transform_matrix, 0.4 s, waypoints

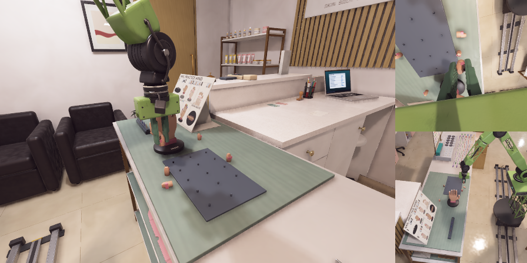R 759 84 138, 0 0 -100, -98 18 0, 17. Base. Camera 525 -340 362, 61 70 -37, 74 -67 -3
matrix: -0.175 -0.984 -0.002 0.759 -0.984 0.175 -0.001 0.084 0.001 0.002 -1.000 0.138; gripper: 0.017
base: 0.000 0.000 0.000

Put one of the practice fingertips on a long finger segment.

matrix: 0.434 -0.901 -0.005 0.777 -0.901 -0.434 0.004 0.135 -0.006 0.003 -1.000 0.158; gripper: 0.000
